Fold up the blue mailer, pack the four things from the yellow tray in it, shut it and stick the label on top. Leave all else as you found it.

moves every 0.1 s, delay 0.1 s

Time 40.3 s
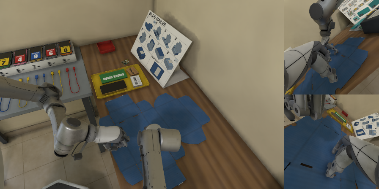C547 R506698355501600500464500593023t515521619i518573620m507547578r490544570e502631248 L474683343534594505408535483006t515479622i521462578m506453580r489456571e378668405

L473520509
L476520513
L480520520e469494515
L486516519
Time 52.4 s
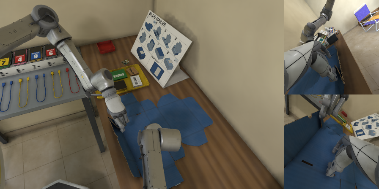C547 R506698356501600501464499593022t515523619i518576620m507547578r490544570e502632248 L471681368517594470451534580025t515477622i517419624m506453580r489456571e392593441

L509476521t500501500
L506476526t500501500e498476500
L508484529t500501500
L512494529
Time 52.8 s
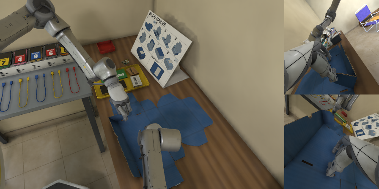C547 R506698356501600501464499593022t515523619i518576620m507547578r490544570e502632248 L474672378517594470451534580026t515478622i517419624m506453580r489456571e391583441

L519498535
L522499541
L524501544
L524506543
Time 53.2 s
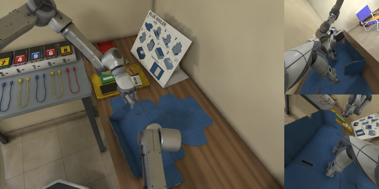C547 R506698356501600501464499593022t515523619i518576620m507547578r490544570e502632248 L482671394517594470451534580026t515479622i517419624m506453580r489456571e396582439

L523517537
L521527531500500500500
L521533527
L521535524
